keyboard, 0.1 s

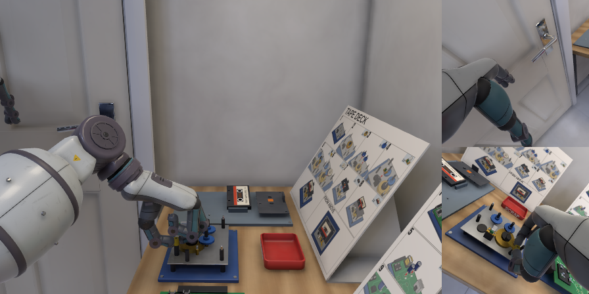R -83 365 612, 8 100 1, 100 -8 5, 1, tips 24 41 132, 28 68 132, 9 56 78. L -551 161 825, 0 100 0, -31 0 -95, 119, tips 21 13 152, 30 -130 154, 6 -130 154. Camera 1215, 0 26 96, 100 1 0

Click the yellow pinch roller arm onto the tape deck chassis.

R> r4 x1
